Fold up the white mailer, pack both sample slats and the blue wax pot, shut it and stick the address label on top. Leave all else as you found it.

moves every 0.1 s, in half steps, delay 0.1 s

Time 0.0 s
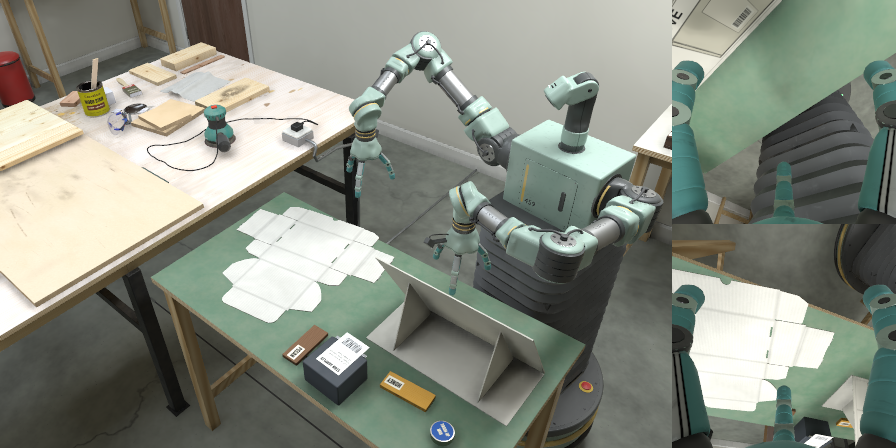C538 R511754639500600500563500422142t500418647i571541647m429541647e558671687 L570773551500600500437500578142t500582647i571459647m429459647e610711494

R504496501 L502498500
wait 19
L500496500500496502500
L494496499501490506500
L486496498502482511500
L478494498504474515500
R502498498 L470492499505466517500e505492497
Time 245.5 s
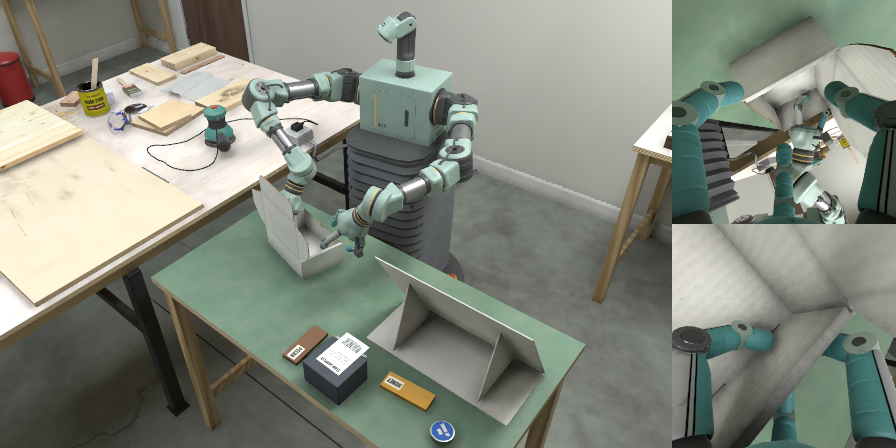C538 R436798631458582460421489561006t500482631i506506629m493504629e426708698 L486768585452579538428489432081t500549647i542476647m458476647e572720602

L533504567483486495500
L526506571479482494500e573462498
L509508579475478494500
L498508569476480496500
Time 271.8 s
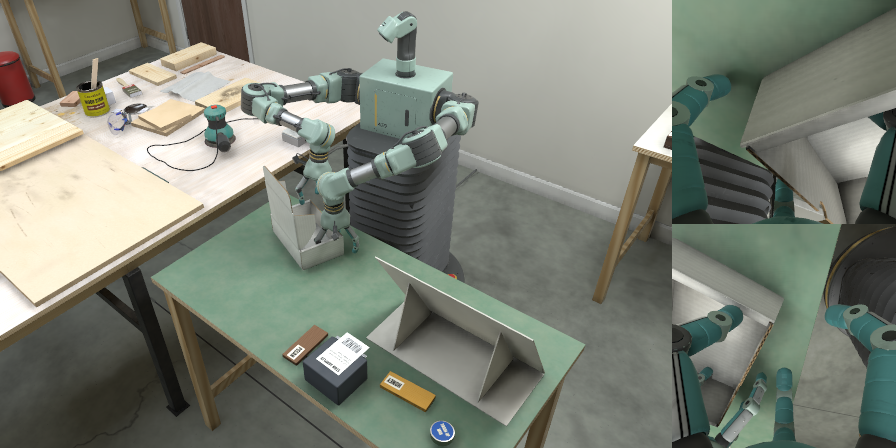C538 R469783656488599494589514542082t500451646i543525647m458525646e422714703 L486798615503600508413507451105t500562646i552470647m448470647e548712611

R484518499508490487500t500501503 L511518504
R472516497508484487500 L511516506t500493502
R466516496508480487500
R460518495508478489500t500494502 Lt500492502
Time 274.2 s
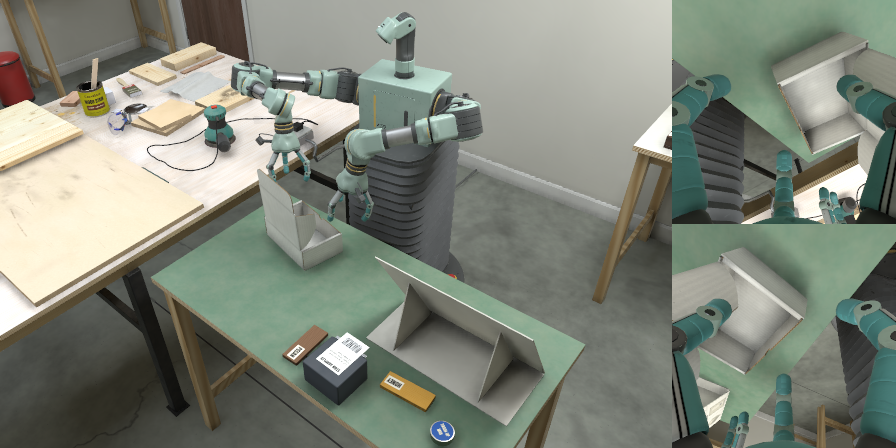C538 R448759656501598478575514565103t500441647i551530647m448530647e412705730 L494760607478597503429486431104t500560647i552470647m448470647e576690609

L504498503
hold
hold
R506496503 L506498503
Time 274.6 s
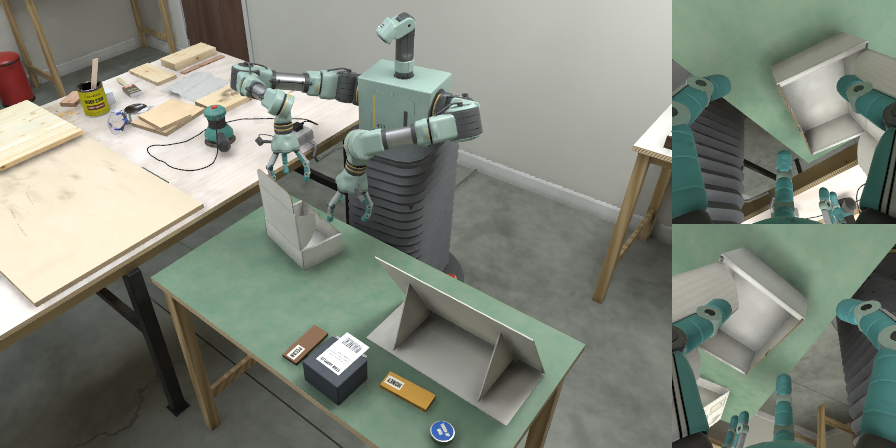C538 R448760656502598478575514565103t500441647i551530647m448530647e412705730 L494760607478597503429486431104t500560647i552470647m448470647e576690609

L506498503
hold
R504498503
L504498501
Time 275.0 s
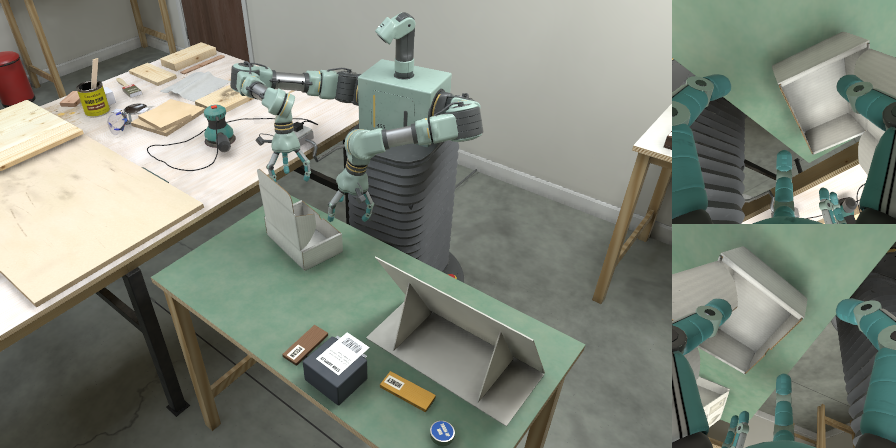C538 R448759656502598478575514565103t500441647i551530647m448530647e412705730 L494760607478597503429486431104t500560647i552470647m448470647e577690609

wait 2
Lt500501500
Lt500505501i504498500m497498500
Lt500511502i511494501m490494501
Lt500515501i516491500m484490500
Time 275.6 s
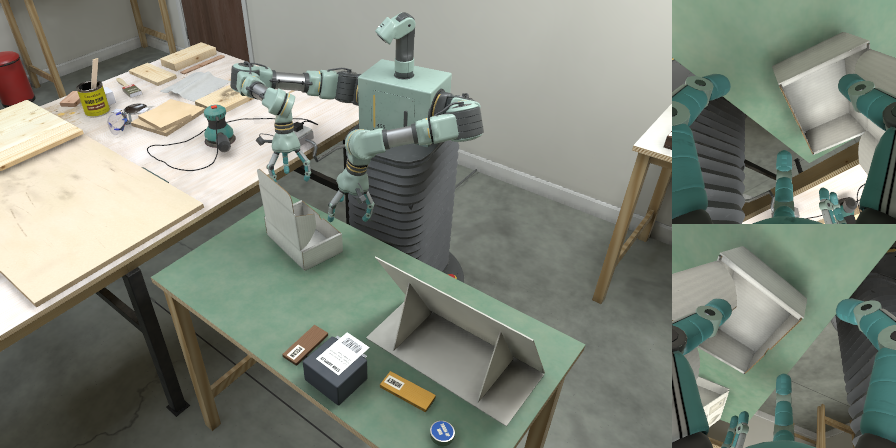C538 R449760657502598478575514565103t500441647i551530647m448530647e412705730 L494760607478597503429486431108t500563647i554469647m447469647e577690609

Lt500514500i515491499m484491499
hold
Lt500507498
Lt500504499
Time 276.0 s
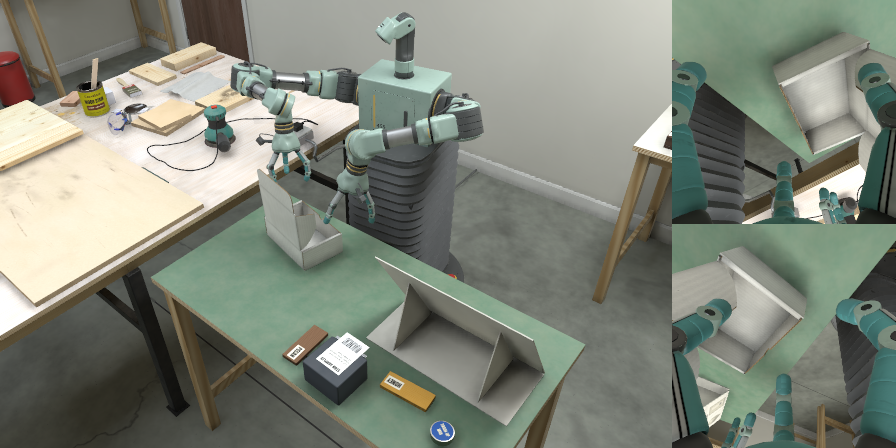C538 R449760657502598478575514565103t500441647i551530647m448530647e412705730 L494760607478597503429486431142t500579648i570459647m429459646e577690609

Li501500500
Rt500499500i501500500
Rt500495501i504503501m496503501
Rt500488501i511506501m490506501
Rt500485501i516509500m484509500
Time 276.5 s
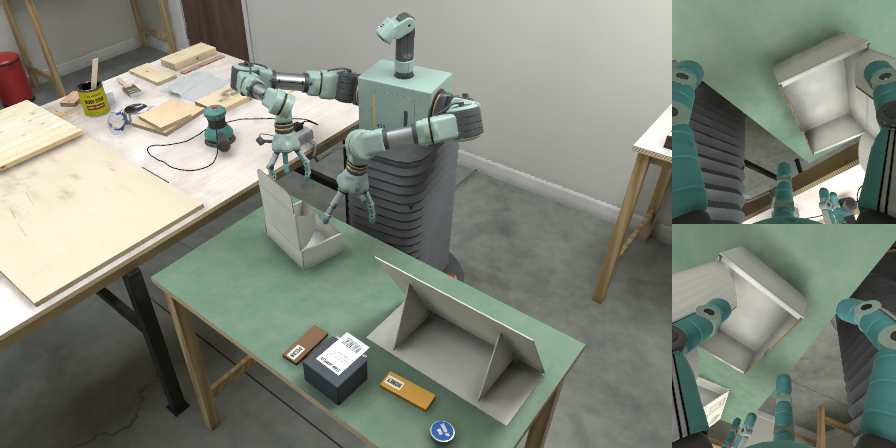C538 R449760657502598478575514565105t500439647i552530647m447530647e412705730 L494760607478597503429486431142t500582647i571459646m429459646e577690608

Rt500486500i515509499m485509499
hold
Rt500493498
Rt500496499
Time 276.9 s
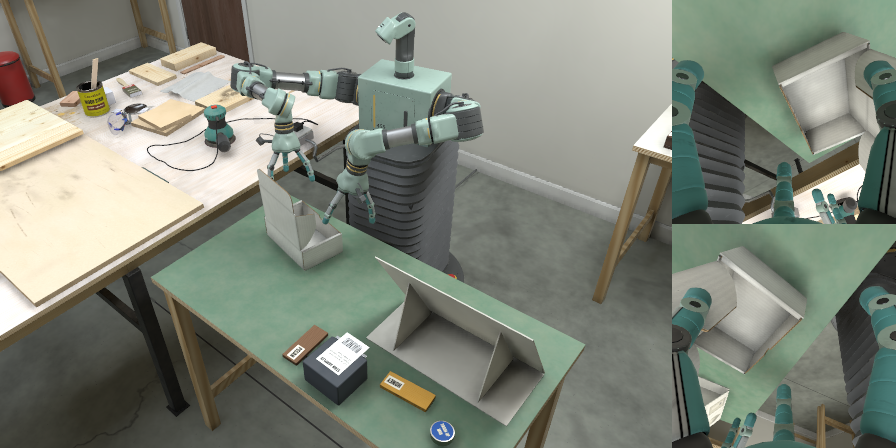C538 R449760657502598478575514565142t500422648i570540647m430541647e412705730 L494760607478597503429486431142t500582647i571459646m429459646e577690608

hold
R501496504502504500500 L515498496500502500500t500494500i494503500m506503500
R500498512504510499500 L552502480498504498500t500487500i489506500m511506500e535498496
R497498520504516499500 L592506463499508496500i490506500m511506500
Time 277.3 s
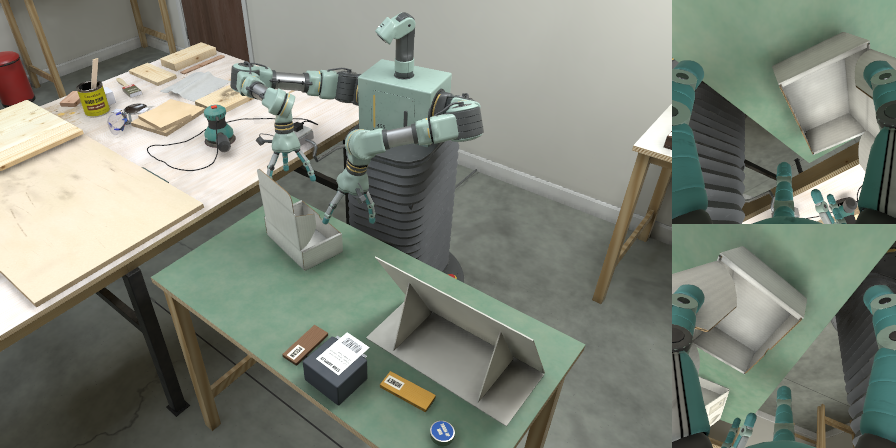C538 R448760657501598478575513565142t500418647i571541647m429541647e412705730 L494760607478597503428486431142t500581647i570460647m430460646e577690608

R496498524506522499500 L618510449499510494500t500490500i490506500m510506500
R496498526506524499500 L627510445499512494500t500494500i490506500m510506500
R495498528506524499500 L627512445497512493500t500495500i496502500m505502500
R493498527507524497500 L627512445497512493500t500495500i496502500m504502500
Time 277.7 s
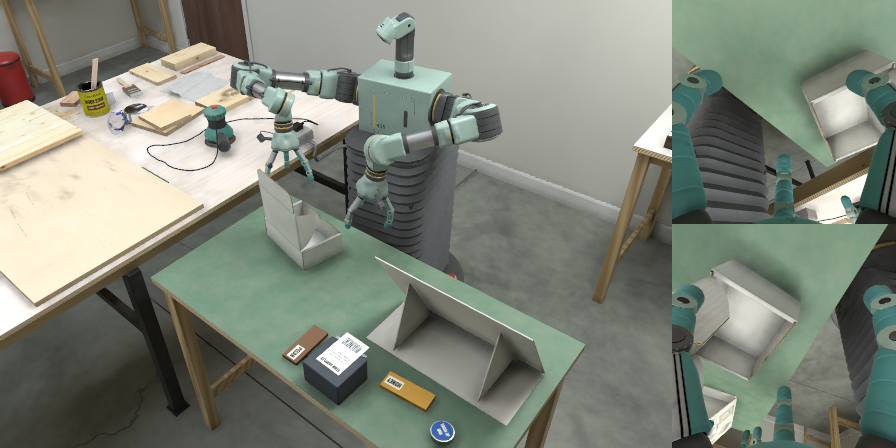C538 R447760660500598481582511557142t500418647i571541647m429541647e412705732 L511761599481598504425488435115t500567647i557467647m443468647e591690607

R493498527507524497500 L625512446497510491500t500497500
R493498527507524497500 L625510446497510491500t500495501i485509500m515509500
R493500527506522499500 L625510446497510491500t500499500i498501500m501501500
R491500527506522499500 L627510445497512493500t500495500i493504500m508504500e581528512
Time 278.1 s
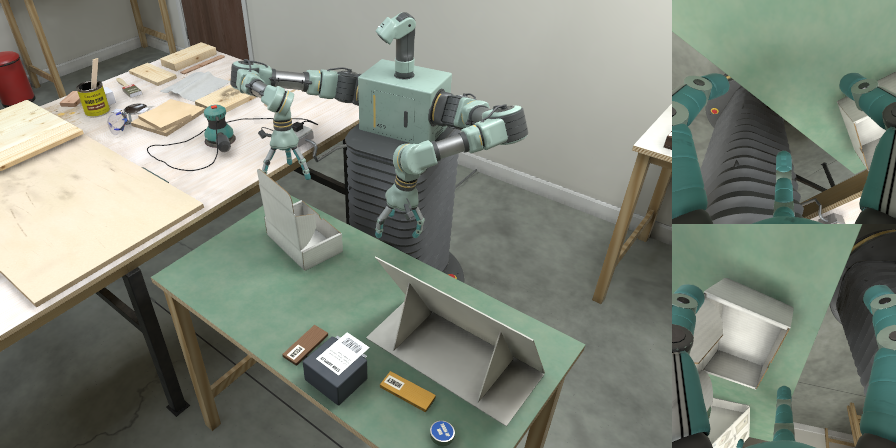C538 R446760665499599485589507545142t500418647i571541647m429541647e412705734 L532764589485599503420490441104t500562647i551470647m449470647e608693608

R493498527508522499500e501492508 L627512447497512493500t500499499i506497500m494497500
R493498527509524497500 L627512447497512493500e575538513
R493498527507524497500 L625510446497512491500m495497500e565536513
R491500529507524497500 L625512446497510491500t500501500e564544515
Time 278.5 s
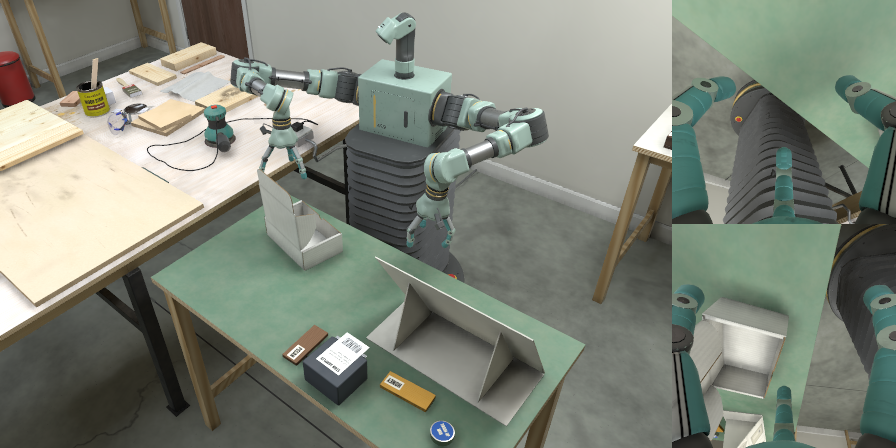C538 R445760669498599489594505533142t500418647i571541647m429541647e411704737 L554766580489599503416492447099t500559647i550472647m451472647e623697610

R491500529506524499500 L623512446497510491500e554538515
R491498529506524499500 L623512446497510493500e550534517
R491498527506522499500 L625510446497512493500e544532516
R491498527507522497500 L625510446497512493500e538530515
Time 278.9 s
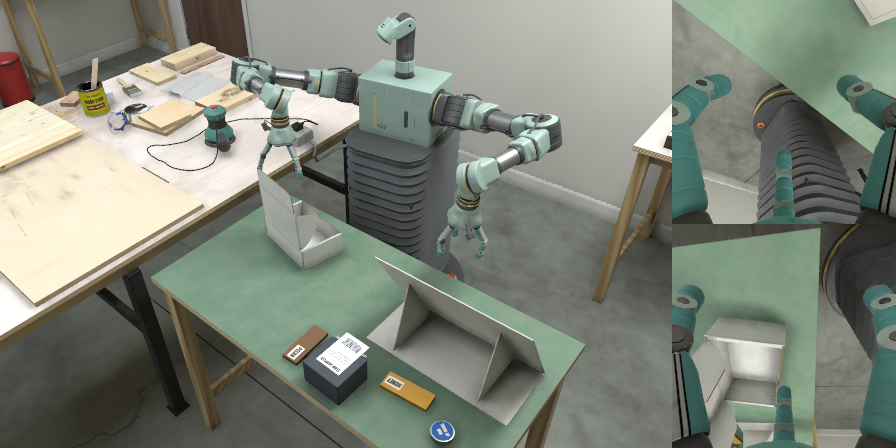C538 R443760674498600493598503519142t500418647i571541647m429541647e411705740 L575768570493600502412495452103t500560647i552470647m449470647e634704613

R491500527507522497500 L624510448497512491500e529526511
R491500529507524497500 L624512448497512491500e521522508
R491500529509524497500 L624512448497512491500e517520507
R494500525506522499500 L612510452497510493500
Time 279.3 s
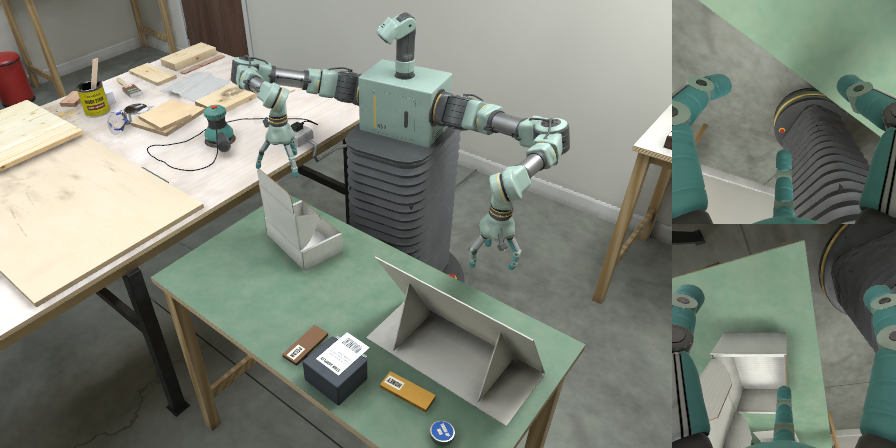C538 R442760678499600497600501506142t500418647i571541647m429541647e411705743 L596771560497600501409498458103t500560647i552470647m449470647e641709616

R495498517504514499500 L574504468
L537500486
hold
hold
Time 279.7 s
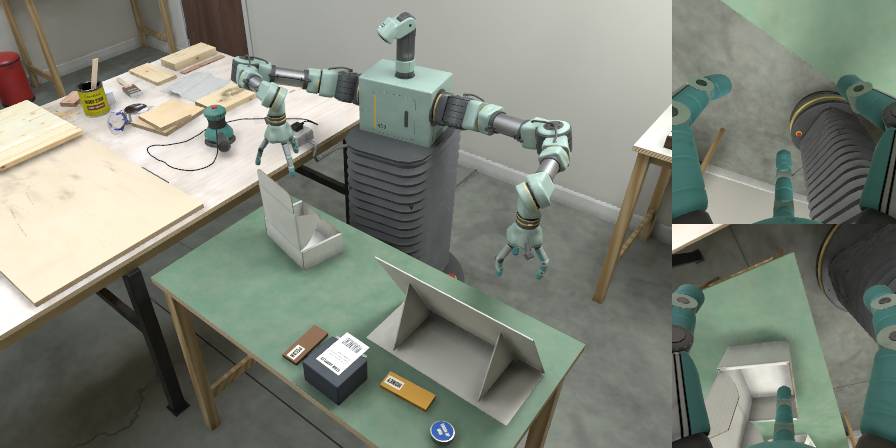C538 R441760681500600500600500496142t500418647i571541647m429541647e410706745 L611773554499600501407499462103t500560647i552470647m449470647e642711617

hold
hold
hold
hold
R497500504 L495496503
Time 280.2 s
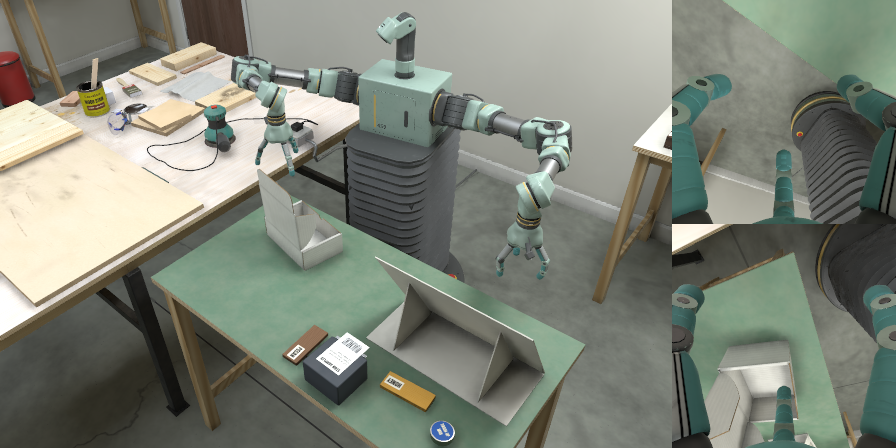C538 R441760681500600500600500496142t500418647i571541647m429541647e410706745 L611772554500600500407500462103t500560647i552470647m449470647e642711617

L493496503
hold
hold
hold
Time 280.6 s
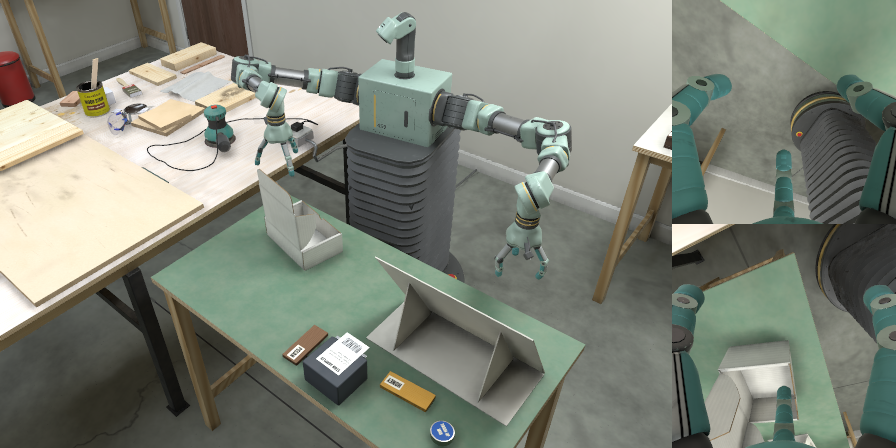C538 R441761681500600500600500496142t500418647i571541647m429541647e410706745 L610772554500600500407500462103t500560647i552470647m449470647e642711617

hold
R500492502 L500492502
R500484502e501486496 L500482502e494486497
R500470502e501472496 L500470502e494472497
R499458504e501458496 L499456504e494456497
R499448504e501450496 L501446504e494450497
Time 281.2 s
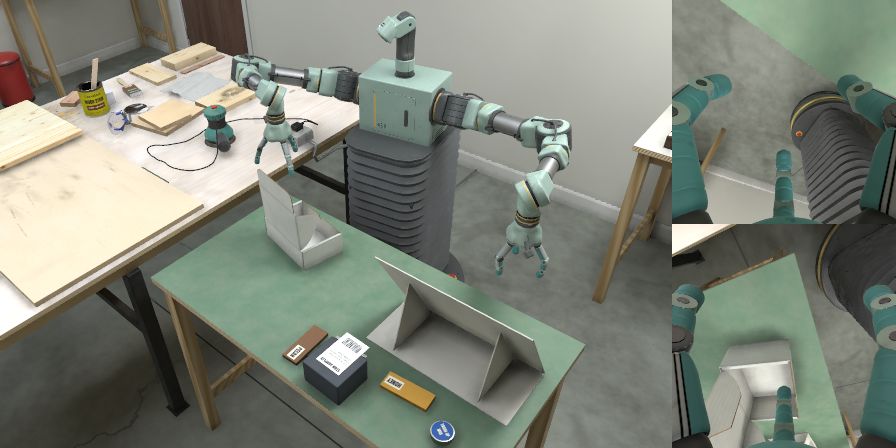C538 R440759681500600500600500496142t500418647i571541647m429541647e410704745 L610770553499600500407500462103t500560647i552470647m449470647e642709617

R499438504e501444496 L499434504e494444497
R500436502e501442494 L500434502e492442497
R502436502e501442494 L500434502e492442497
R502444502e501446494 L500444502e493446495
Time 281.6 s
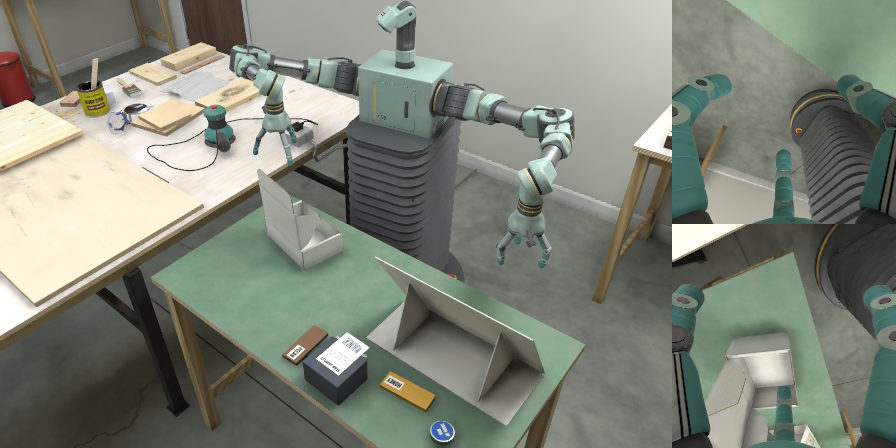C538 R440750681500600500600500496142t500418647i571541647m429541647e411695745 L610762554499600500407500462103t500560647i552470647m449470647e642700617

R500446502e501448496 L499446504e494448497
R499448504e501452496 L499448504e494450497
R499450504e501454496 L499448504e494452497
R499450504e499454496 L499448504e495452495
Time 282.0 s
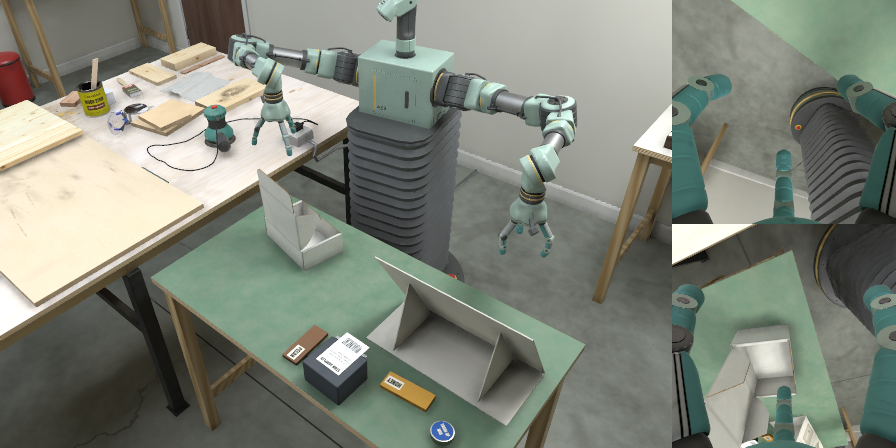C538 R441741681500600500600500496142t500418647i571541647m429541647e411686745 L610753553500600500407500462103t500560647i552470647m449470647e642691617

R500448502e499450494 L502446502e495450495
R500446502e499446494 L502444502e495444495
R500440502e501442494 L502438502e495440495
R501442504e501442496 L499440504e494440497
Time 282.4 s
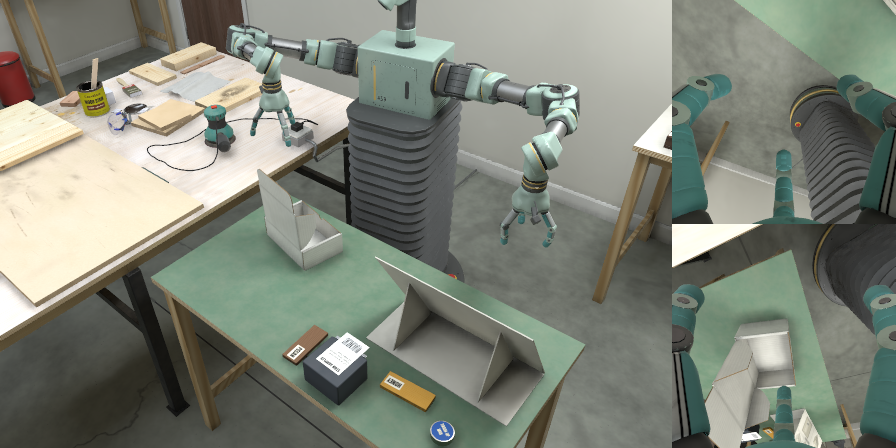C538 R440731681500600500600500496142t500418647i571541647m429541647e411677745 L610743553499600500407500462103t500560647i552470647m449470647e642683617

R501442504e501444496 L499440504e493444495
R499446504e501448496 L499446504e493446495
R500446502e501448496 L499446504e493448495
R500448502e501450494 L499446504e493450495
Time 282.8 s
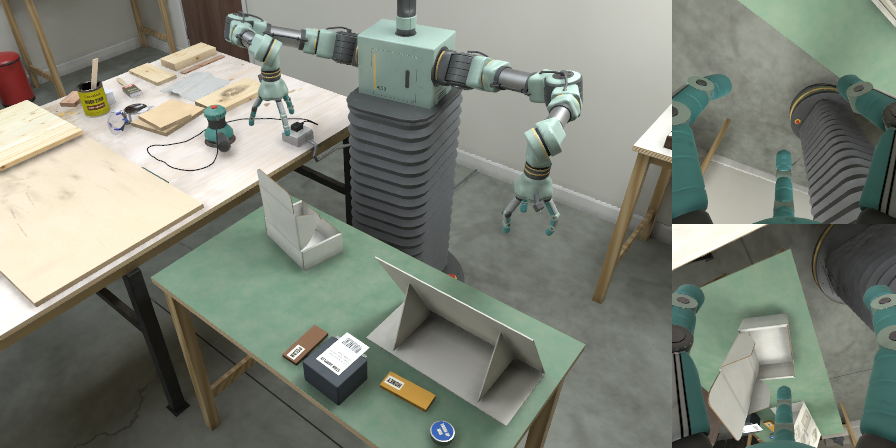C538 R441722681500600500600500496142t500418647i571541647m429541647e411667745 L610733554500600500407500462103t500560647i552470647m449470647e642673617

R500450502e501452494 L499448504e495452495
R499452504e499454496 L499450504e495452495
R499454504e499452496 L500454502e495450495
R499462504e499456496 L500460502e493454495
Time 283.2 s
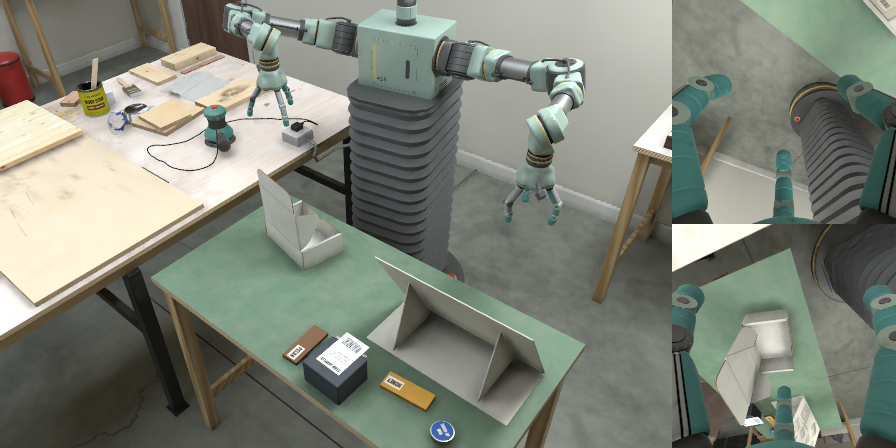C538 R440713681500600500600500496142t500418647i571541647m429541647e411659745 L610725554500600500407500462103t500560647i552470647m449470647e642665617

R499474504e499468494 L501470504e493466495
L501484504
R502494502
hold
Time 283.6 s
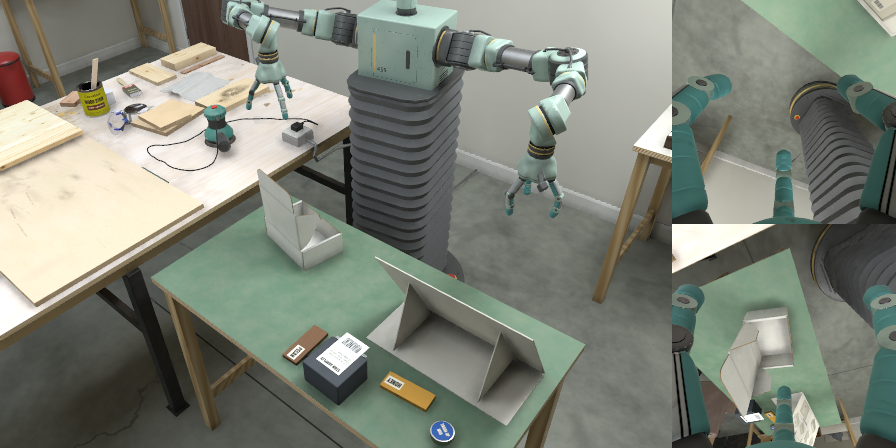C538 R440708681500600500600500496142t500418647i571541647m429541647e410653745 L610720554500600500407500462103t500560647i552470647m449470647e642658617

hold
hold
R499496504
R499496504
B500502498
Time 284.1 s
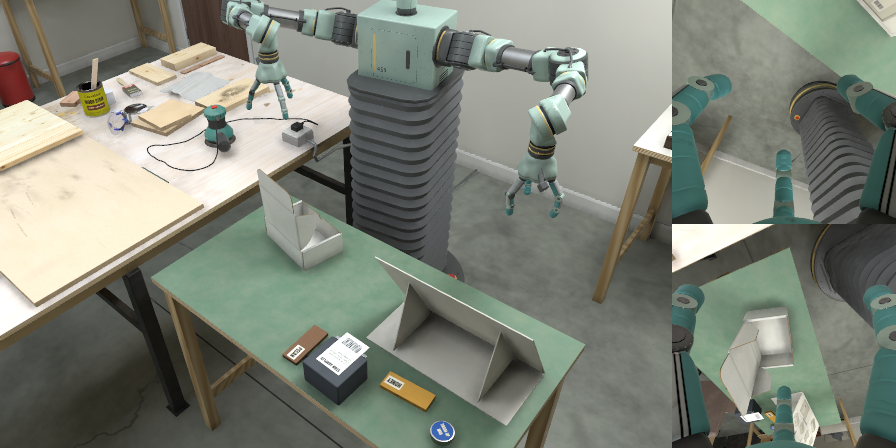C538 R441708681500600500600500496142t500418647i571541647m429541647e410653745 L611720553500600500407500462103t500560647i552470647m449470647e642658617

B500505491
B500511481
B500517471
B500523462
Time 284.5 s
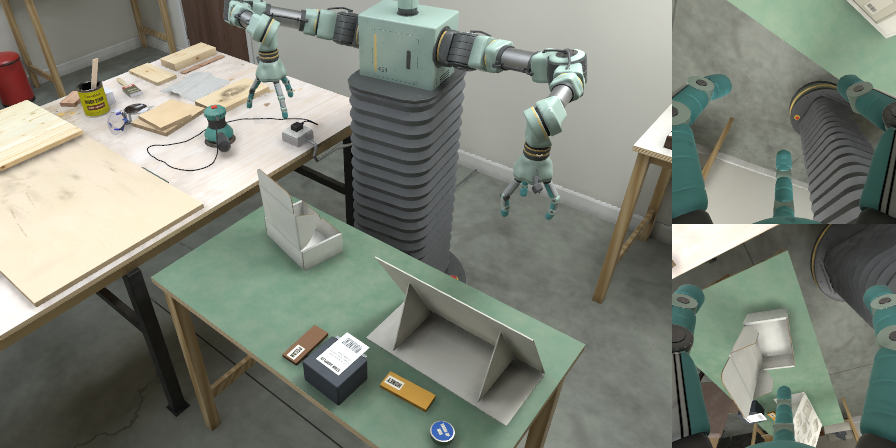C538 R441708684500600500600500493142t500418647i571541647m429541647e413653748 L606719550500600500406500466103t500560647i552470647m449470647e641658614

B501528453
B502533445
B502537438
B502540432
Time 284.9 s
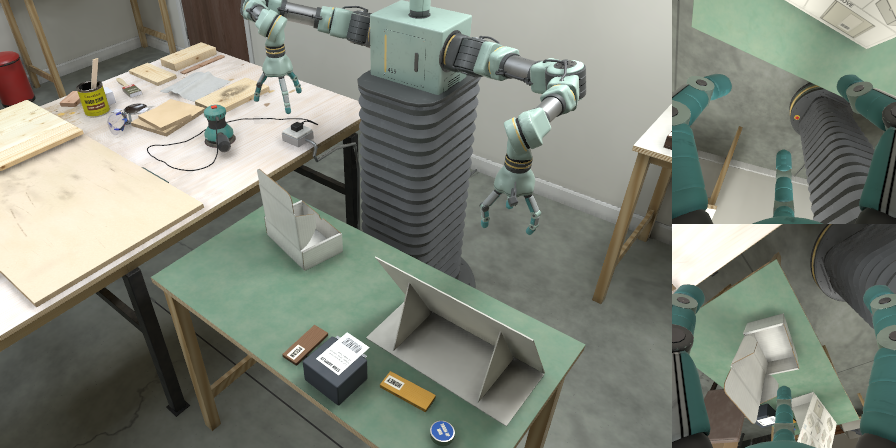C538 R445708691500600500598500481142t500418647i571541647m429541647e425653759 L593720539500600500403500477103t500560647i552470647m449470647e635658597

B502544426
B503547421
B503549417
B504550415
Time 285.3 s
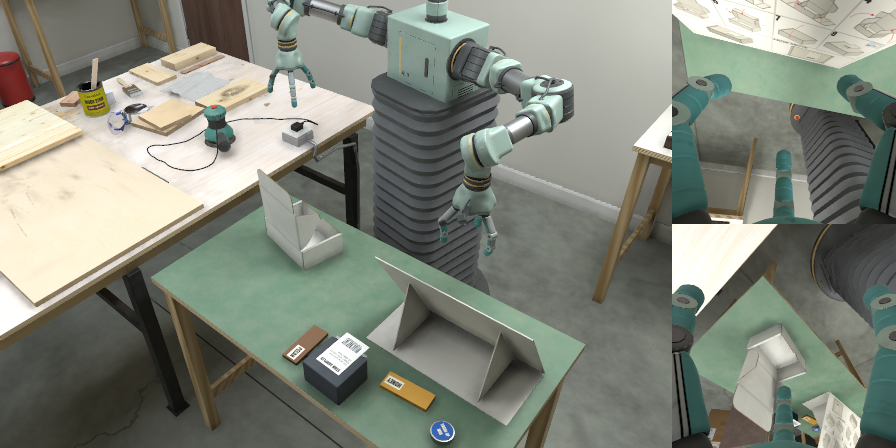C538 R455708705500600500591500458142t500418647i571541647m429541647e448653773 L563720522500600500400500500103t500560647i552470647m449470647e619658571

B504551414
B504551414
B503550415
B503549417
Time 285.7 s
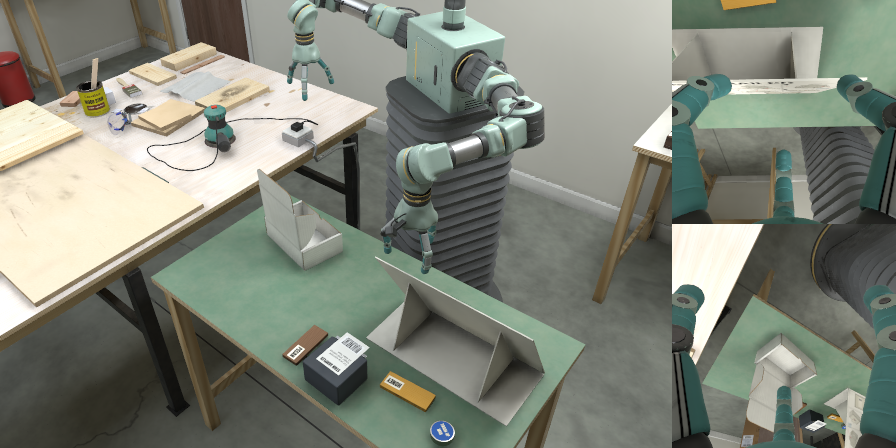C538 R468708715500600500578500437142t500418647i571541647m429541647e478653783 L529720511500600501403500525103t500560647i552470647m449470647e595658546

B503547420
B503545425
L501496504 B502541430
B502537437
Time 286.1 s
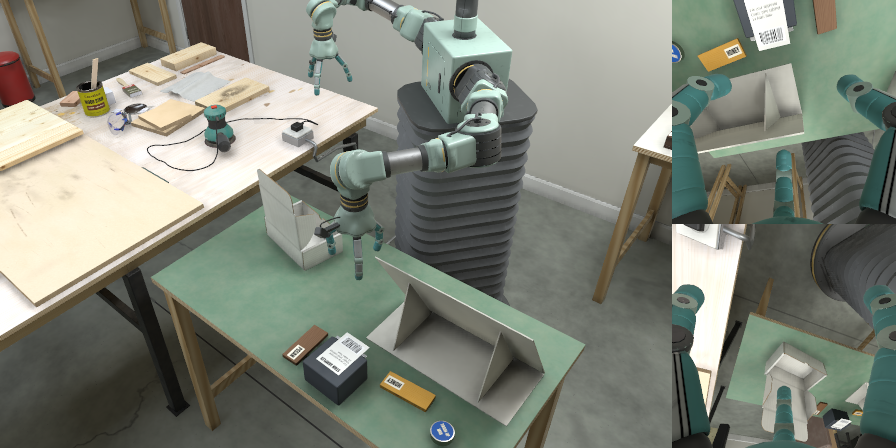C538 R482708722500600500562500422142t500418647i571541647m429541647e508653787 L496720510500600501411500546103t500560647i552470647m449470647e568658529

B502533444
B501529452
B500524460
B500518470
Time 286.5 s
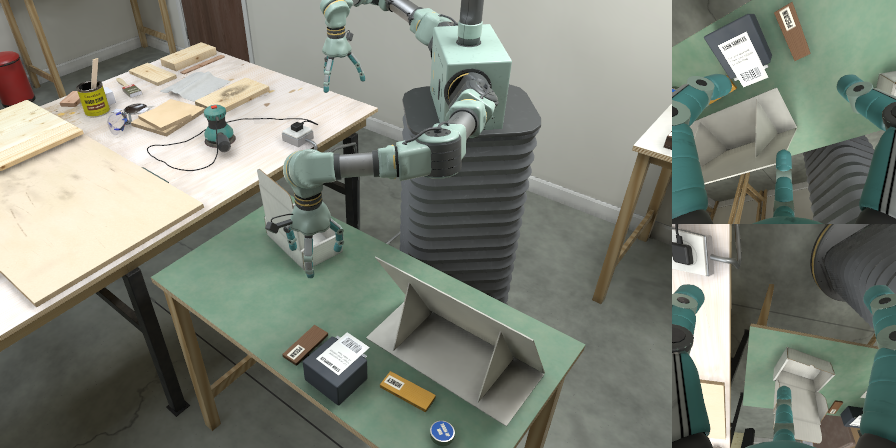C538 R492708725500600500549500413142t500418647i571541647m429541647e529653785 L473720513500600501419500559103t500560647i552470647m449470647e546658520

B500512480
B500506489
hold
hold
